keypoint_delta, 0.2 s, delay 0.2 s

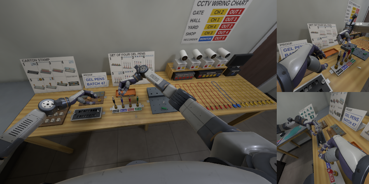R -116 483 411, -30 47 -83, -92 10 39, 1, tips 15 35 125, 16 59 126, 6 44 72, -10 40 64, -21 39 57. L -297 500 371, 72 68 12, -14 30 -94, 24, tips 15 -27 124, 21 -66 126, 4 -66 126, -12 -67 122, -27 -69 109. Base. Head -7 49. Camera 654, 0 75 66, 100 0 0

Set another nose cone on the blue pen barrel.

R496509502500493497508494494t500503499i501495499m500500500r500500500l500500500 L500500500499502496500499504t500500500i500500500m500500500r500500500l500500500 B500500500
